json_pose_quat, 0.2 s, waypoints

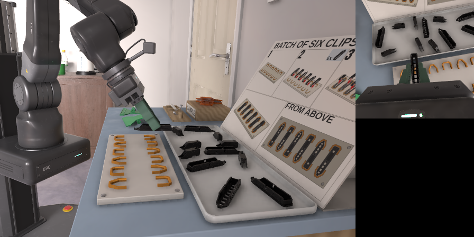R 574 -76 60, 49 30 -82, 53 -85 0, 18. Camera 867 -558 214, -42 87 -24, 89 44 4
{"arm": {"position": [0.574, -0.076, 0.060], "rotation": [0.082, -0.916, -0.265, -0.290], "gripper": 0.018}}

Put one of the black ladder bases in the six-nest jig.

{"arm": {"position": [0.552, -0.101, 0.052], "rotation": [0.093, -0.906, -0.298, -0.286], "gripper": 0.000}}
